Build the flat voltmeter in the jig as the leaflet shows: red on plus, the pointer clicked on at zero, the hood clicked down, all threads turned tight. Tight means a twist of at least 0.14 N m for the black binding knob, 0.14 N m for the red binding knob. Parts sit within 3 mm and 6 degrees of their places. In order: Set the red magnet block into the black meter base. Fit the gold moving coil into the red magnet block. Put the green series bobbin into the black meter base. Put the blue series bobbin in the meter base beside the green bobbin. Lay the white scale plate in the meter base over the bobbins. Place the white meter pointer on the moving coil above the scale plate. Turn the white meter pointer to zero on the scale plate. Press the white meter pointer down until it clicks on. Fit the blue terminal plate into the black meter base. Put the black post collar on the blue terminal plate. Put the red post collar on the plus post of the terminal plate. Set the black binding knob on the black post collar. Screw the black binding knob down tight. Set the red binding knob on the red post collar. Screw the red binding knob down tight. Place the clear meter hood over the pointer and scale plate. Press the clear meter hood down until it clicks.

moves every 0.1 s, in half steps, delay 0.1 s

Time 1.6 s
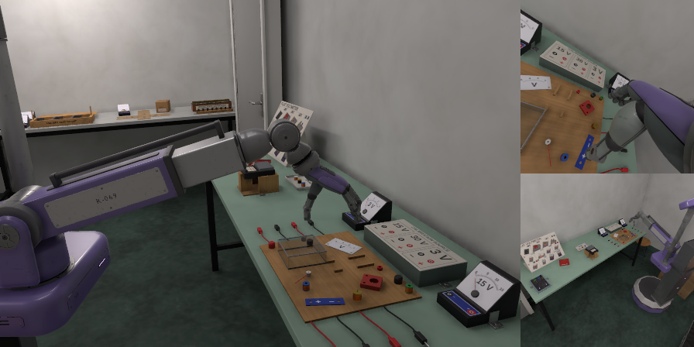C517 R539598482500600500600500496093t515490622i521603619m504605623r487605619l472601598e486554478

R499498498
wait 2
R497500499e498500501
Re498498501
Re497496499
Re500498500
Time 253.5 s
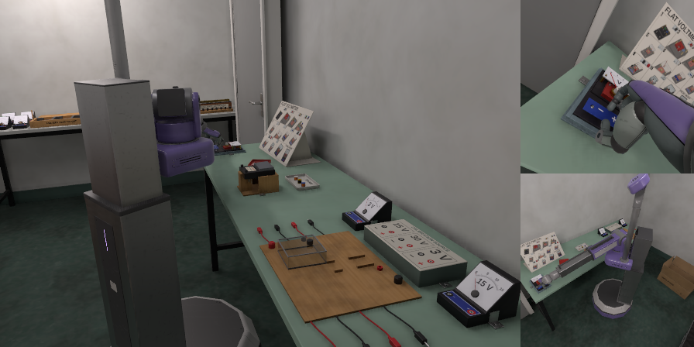C517 R436641829503600508597495522003t517530605i518564605m507533570r492529564l483531556e411587791

R501510497
R501510497
R501508497
R500506500t500503498i501495497
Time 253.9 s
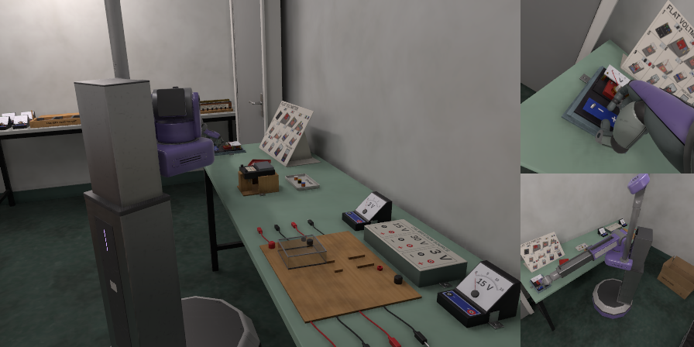C517 R436644829503600508597495522003t517530605i518564605m507533570r492529564l483531556e411589791

Rt500501499i500498499r500500499
R501500497t500499500i500501500r500500501
Rr499500500
Rt500498500i500501500r500500499
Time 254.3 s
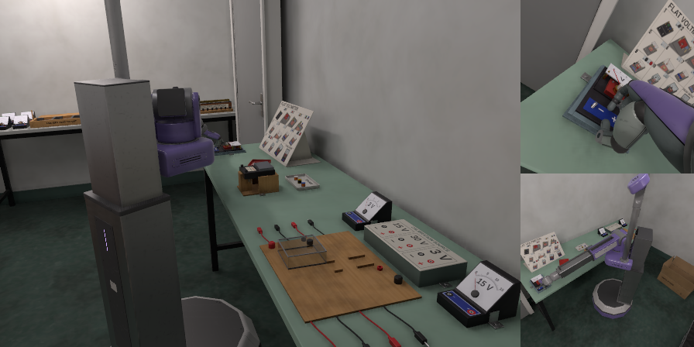C517 R436644829503600508597495522004t517530604i518565605m507533570r493529565l483531557e411590791

Rt500498500i500502500r500500499
Rt500496500i500503500
Ri499504500m500500502r500500501l500500501
Rm500501508r499501505l500500505
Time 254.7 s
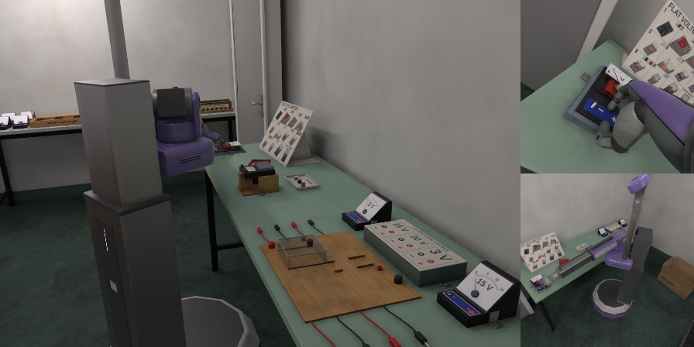C517 R436644829503600508597495522009t517526604i518568605m507533570r493529565l483531557e411590791

Rm500501511r499501506l500499507
Rm500502511l500501509
R500494500m500501506r500501503l500501505
R500486500m500501504r500501503l500501503
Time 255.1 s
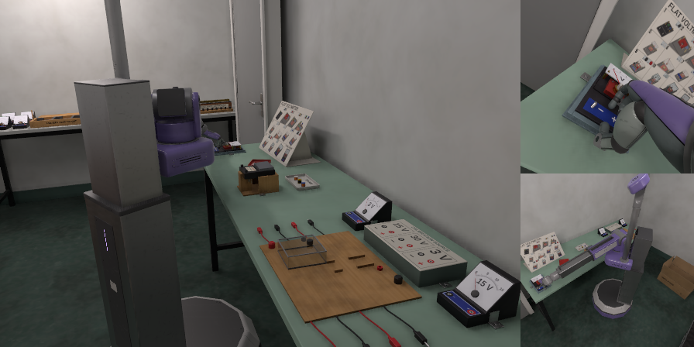C517 R436644829503600508597495522012t517525604i517570605m507534582r492530572l482531565e411590791

R499472498m500501503r500501503l500501502
R501456497m500501503r499501503l500501502
R501442497m500501502r499501503l500501502
R501438497m500501502l500501502
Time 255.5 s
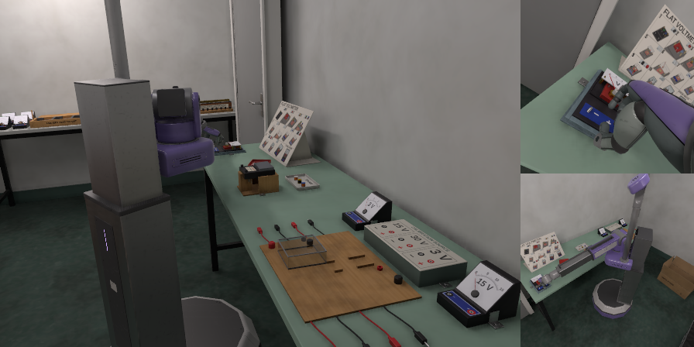C517 R436636829503600508597495522012t517525604i517570605m507535585r491531576l482532567e411583790

R499446498r500500502l500501502
R501462497l500501502
R502480499m499501501
Rl500500502
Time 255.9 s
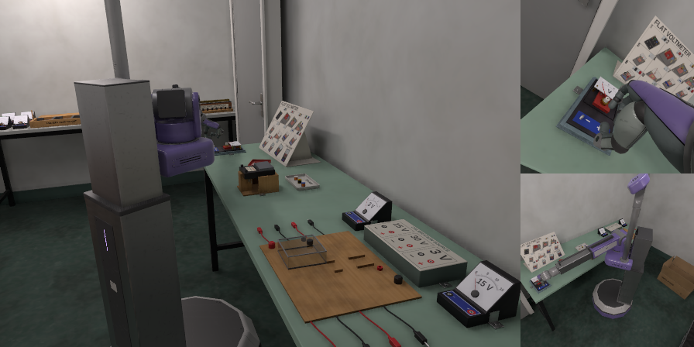C517 R436629829503600508597495522012t517525604i517570605m507536587r491531578l482533569e411576790

R499498498m500501500l500500501
Rl500500501
Rl500500501
hold
R503498497500502500500t501502499i500499500
R506494489491504504500t501501499
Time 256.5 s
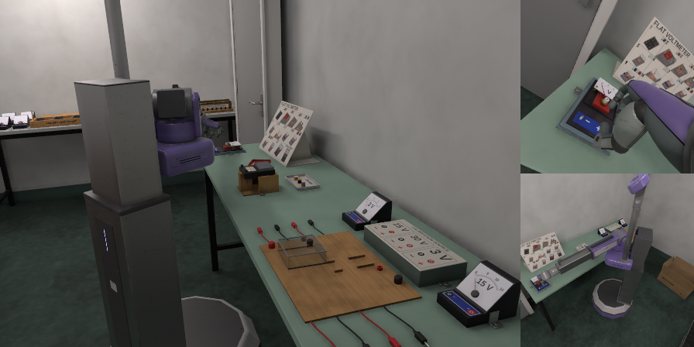C517 R436629829503600508597495522013t517525604i517570605m507536586r491531579l482532570e411576790

R514492476484508507500t501508497i501493497m500499498r500500497l501500499
R522488455488516508500t500501500i500499500m500500501r500500499l500500501
R530484434495522502500t500502500i500498500m500500501l500500501
R540478409498530501500t501510497i502490496m500499498r500499497l501500499
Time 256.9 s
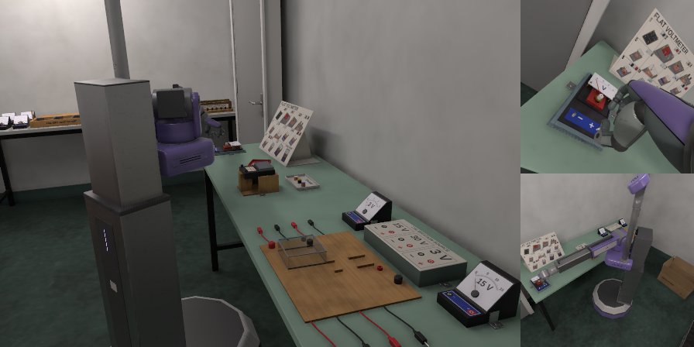C517 R439627823500600500599500514007t518529603i518566604m507536586r491531578l482532570e415573788

R550474392500536500500t500499501i500500501m499500500r501500500l501500501
R554474381500540500500t500498501m500500501r500500501
R558474380499540498500r500500501
R560480379497540499500
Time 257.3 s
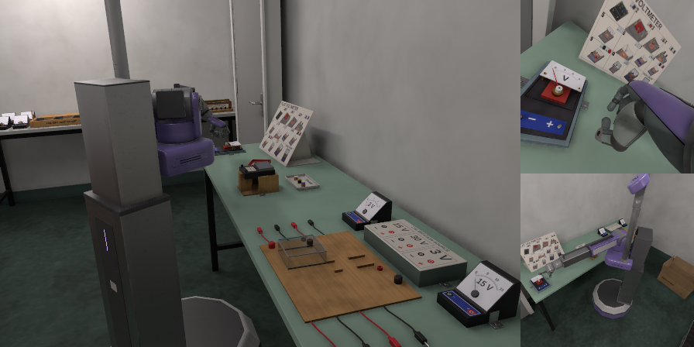C517 R449623801500600501599501489005t518530603i518565605m506536587r492531579l482532570e423568773

R562484374498542501500
R562490375500542500500
R564494375499540498500
R567498376497538499500
